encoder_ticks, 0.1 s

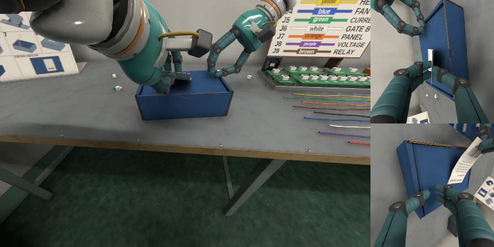R joints 86 52 -79 73 126 -58 -69, 557 -88 898, -4 61 -79, -6 79 62, 8, tips 0 -13 145, 12 12 147, -12 12 147. L joints 67 41 -70 133 8 -91 83, 458 29 928, 80 -21 -56, -54 13 -83, 0, tips 0 6 145, 12 -7 147, -12 -7 146. Torso joints 467. Base. Head 0 42. Camera 191 0 1023, 74 0 -67, 0 -100 0
3023,2637,1152,2882,3479,1383,1267,8,0,-13,145,12,12,147,-12,12,147,2806,2518,1248,3560,2144,1012,2989,0,0,6,145,12,-7,147,-12,-7,146,467,0,0,2048,2048,2526

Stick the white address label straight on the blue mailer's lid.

3022,2636,1151,2880,3478,1382,1266,15,0,-20,147,12,12,147,-12,13,147,2833,2523,1277,3547,2189,1018,2975,0,0,-2,141,12,1,143,-12,-1,144,467,0,0,2048,2049,2526
